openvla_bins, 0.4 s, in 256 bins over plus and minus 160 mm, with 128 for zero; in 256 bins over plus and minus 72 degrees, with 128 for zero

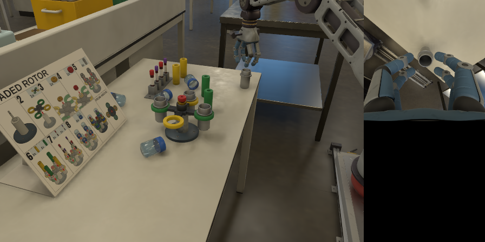R 276 -259 1328, 1 86 51, -45 -46 77, 42, tips 18 -29 146, 18 29 146, -18 29 146, -18 -29 146. Base. Camera 601, 0 -85 -52

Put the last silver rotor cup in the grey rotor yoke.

135 134 139 128 128 129 86 128 128 128 128 128 128 128 128 128 128 128 128 128 128 128
